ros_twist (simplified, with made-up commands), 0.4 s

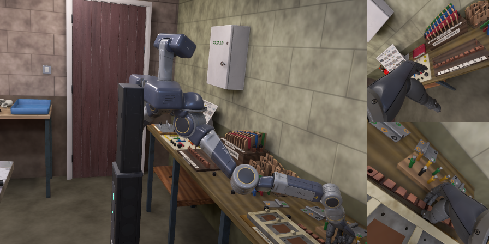R 566 -535 22, -18 -1 -98, 98 8 -18, 17, tips 15 29 125, 24 61 125, 6 61 125, -10 40 66, -21 39 59. L 221 610 289, -1 0 -100, -97 -26 1, 96, tips 15 12 123, 21 -106 124, 4 -106 125, -13 -107 122, -28 -104 102. Base. Camera -370 -1397 710, 33 92 -22, 94 -32 7

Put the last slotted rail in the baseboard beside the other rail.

right_twist: {linear: {x: 0.000, y: 0.000, z: 0.000}, angular: {x: 0.00, y: 0.00, z: 0.00}}
right_gripper: {position: 0.000}
right_thumb: {thumb_x: 0.002, thumb_y: 0.037, thumb_z: -0.010}
right_index: {index_x: -0.002, index_y: -0.009, index_z: -0.005}
right_middle: {middle_x: 0.001, middle_y: -0.006, middle_z: -0.004}
right_ring: {ring_x: 0.000, ring_y: 0.000, ring_z: -0.008}
right_little: {little_x: 0.001, little_y: -0.001, little_z: -0.005}
left_twist: {linear: {x: 0.000, y: 0.000, z: 0.000}, angular: {x: 0.00, y: 0.00, z: 0.00}}
left_gripper: {position: 0.096}
left_thumb: {thumb_x: 0.000, thumb_y: 0.000, thumb_z: 0.000}
left_index: {index_x: 0.000, index_y: 0.000, index_z: 0.000}
left_middle: {middle_x: 0.000, middle_y: 0.000, middle_z: 0.000}
left_ring: {ring_x: 0.000, ring_y: 0.000, ring_z: 0.000}
left_little: {little_x: 0.000, little_y: 0.000, little_z: 0.000}
cmd_vel: {linear: {x: 0.000, y: 0.000}, angular: {z: 0.000}}
